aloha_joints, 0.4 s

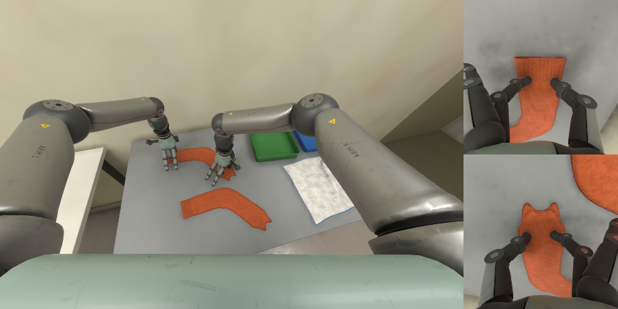R joints 87 -3 -119 69 -62 7 29, 539 31 23, -1 0 -100, -71 70 0, 31, tips 0 -25 145, 23 103 129, 0 23 146, -23 103 129. L joints 87 29 -122 59 -60 14 -48, 635 316 23, -1 0 -100, 99 13 -1, 31, tips 0 26 145, 23 -101 130, 0 -23 147, -23 -101 130. Torso joints 780. Base. Head 0 53. Camera 131 2 698, 60 0 -80, 0 -100 0
[1.527, 0.510, -2.131, 1.035, -1.041, 0.248, -0.841, 0.25, 0.000, 0.026, 0.145, 0.023, -0.101, 0.130, 0.000, -0.023, 0.147, -0.023, -0.101, 0.130, 1.519, -0.044, -2.068, 1.211, -1.089, 0.120, 0.508, 0.25, 0.000, -0.025, 0.145, 0.023, 0.103, 0.129, 0.000, 0.023, 0.146, -0.023, 0.103, 0.129, 0.780, 0.000, 0.000, 0.000, 0.002, 0.927]

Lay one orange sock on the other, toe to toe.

[1.507, 0.497, -2.133, 1.007, -1.029, 0.252, -0.848, 0.25, 0.000, 0.025, 0.145, 0.023, -0.103, 0.129, 0.000, -0.024, 0.147, -0.023, -0.103, 0.129, 1.496, -0.049, -2.078, 1.180, -1.071, 0.120, 0.489, 0.25, 0.000, -0.025, 0.145, 0.023, 0.103, 0.129, 0.000, 0.024, 0.146, -0.023, 0.103, 0.129, 0.780, 0.000, 0.000, -0.001, 0.001, 0.927]
